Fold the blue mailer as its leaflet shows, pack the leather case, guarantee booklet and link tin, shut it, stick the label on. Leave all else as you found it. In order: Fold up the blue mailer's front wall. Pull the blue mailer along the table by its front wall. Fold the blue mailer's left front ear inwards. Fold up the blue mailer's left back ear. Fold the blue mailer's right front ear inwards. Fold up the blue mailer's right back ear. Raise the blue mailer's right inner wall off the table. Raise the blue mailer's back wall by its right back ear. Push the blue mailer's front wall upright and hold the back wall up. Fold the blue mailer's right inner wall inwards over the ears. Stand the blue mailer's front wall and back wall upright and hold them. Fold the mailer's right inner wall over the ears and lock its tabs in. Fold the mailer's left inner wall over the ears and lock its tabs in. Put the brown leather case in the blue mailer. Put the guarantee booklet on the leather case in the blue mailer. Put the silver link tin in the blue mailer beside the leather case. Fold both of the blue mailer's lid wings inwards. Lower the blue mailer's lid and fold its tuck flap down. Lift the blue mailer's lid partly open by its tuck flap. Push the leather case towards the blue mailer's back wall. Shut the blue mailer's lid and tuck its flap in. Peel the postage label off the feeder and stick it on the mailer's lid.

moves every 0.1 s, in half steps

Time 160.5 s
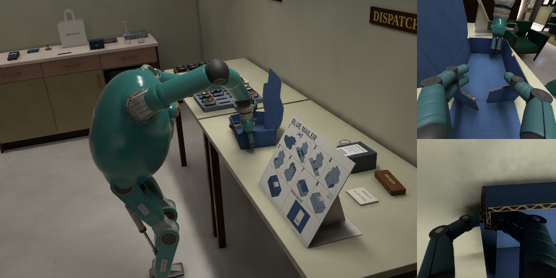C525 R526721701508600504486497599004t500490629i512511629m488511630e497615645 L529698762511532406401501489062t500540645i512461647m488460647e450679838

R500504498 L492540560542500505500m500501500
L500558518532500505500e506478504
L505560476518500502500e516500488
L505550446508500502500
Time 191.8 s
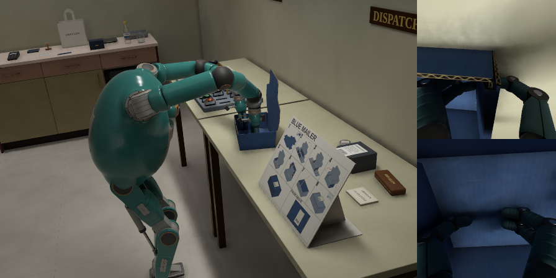C525 R534724720500600501494499600046t500468629i512531630m488531631e502626663 L525720757509599495499505600023t500517627i512477630m488477630e475656820

Ri500511505 L502498508502500500500t500488494i500515493m500515494
L502496506502500500500t500488494i500515494
Lt500488494i500513495m500513495
Lt500488493i500512495m500512495
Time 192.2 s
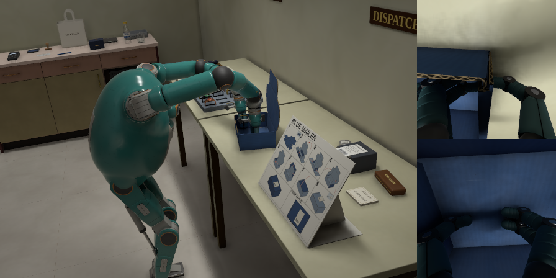C525 R534724720500600501494499600046t500468629i512531630m488531631e502626663 L525720758509600497498504600010t500512626i512485628m488485628e475656820

Lt500487492i500511496m500511496
Lt500487492i500510497m500510496
Lt500486491i500509497m500510496
Lt500485490i500510496m500511496
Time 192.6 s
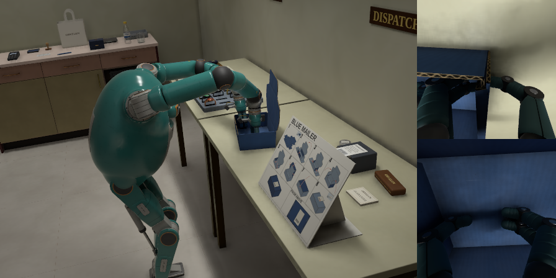C525 R534724720500600501494499600046t500468629i512531630m488531631e502626663 L525720759509600497498504600004t500510628i512488629m488488629e475656820

Ri500512505 Lt500484489i500511496m500512495
R498496500m500499500 Lt500484488i500512495
R498452500 Lm500513494
R500410502e484444494
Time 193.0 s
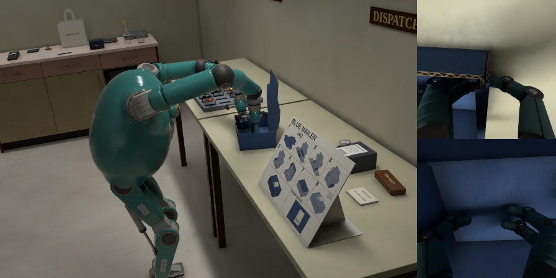C525 R534717720500600501494499600052t500467631i512541635m488531631e501624662 L526720758509600496499504600004t500510628i512488630m488488630e475656820

R500390504t500500499i500494498e478436491
R503410524502496500500i500490496e486462506
R513438558504492502500t500501498i500491496e495494534
R520474585504488502500e502522564
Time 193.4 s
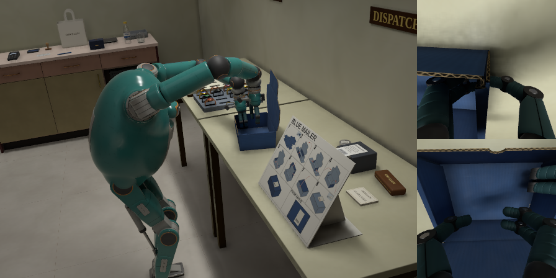C525 R536700728500600502490498600047t500468630i512533631m488531631e498615664 L525720758509600496499504600004t500510628i512488630m488488630e475656820

R523494599506484500500i500498499m500501500e504540578
R522508595508484500500e502548580
R520510585508486500500 L500502500
R518506564506490498500
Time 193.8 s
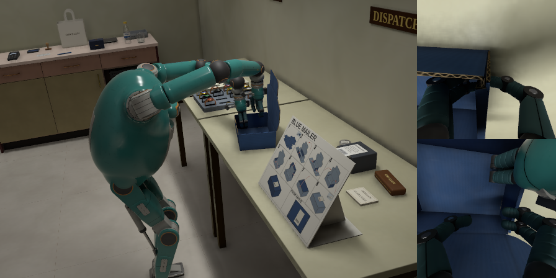C525 R540700748499600508479492598047t500468629i512532631m488531631e498625681 L525720758509600496499504600004t500510628i512488630m488488630e475656820

R511504542504494498500 Lt500483487m500513493
R505504520
hold
R502502500
hold
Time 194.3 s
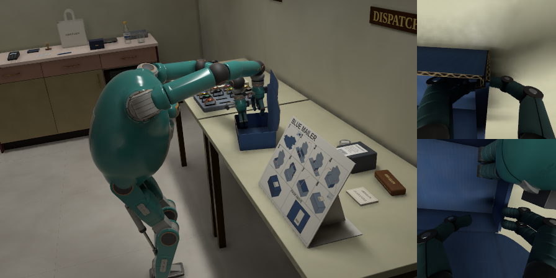C525 R541701752499600509478491597047t500468629i512532631m488531631e498629687 L525720758509600496499504600004t500509628i512488630m488488630e475656820

hold
R500510500 L500504500
R500522502 L500506500
R500528502 L500508500
